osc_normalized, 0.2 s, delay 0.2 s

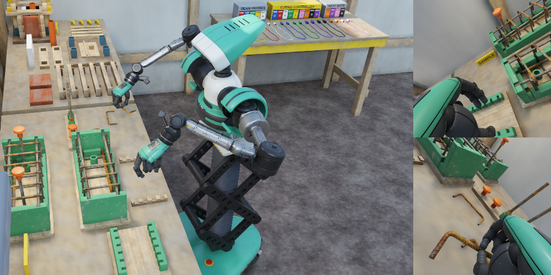R 351 -483 79, 11 5 -99, 93 36 12, 0, tips 18 36 106, 19 54 108, 7 45 63, -10 41 58, -21 39 53. L 462 300 274, 0 0 -100, -100 -6 0, 41, tips 15 -19 125, 24 -74 125, 6 -74 126, -9 -40 65, -21 -39 60. Base. Camera 878 1527 1284, -38 -74 -55, -91 41 7

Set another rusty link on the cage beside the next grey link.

[0.126, 0.237, 0.138, 0.015, -0.022, 0.160, 1.00, 0.000, 0.000, 0.000, 0.000, 0.000, 0.000, 0.000, 0.000, 0.000, 0.000, 0.000, 0.000, 0.000, 0.000, 0.000, 0.000, 0.000, 0.000, 0.000, 0.000, 0.000, 0.16, 0.000, 0.000, 0.000, 0.000, 0.000, 0.000, 0.000, 0.000, 0.000, 0.000, 0.000, 0.000, 0.000, 0.000, 0.000, 0.000, 0.000, 0.000]
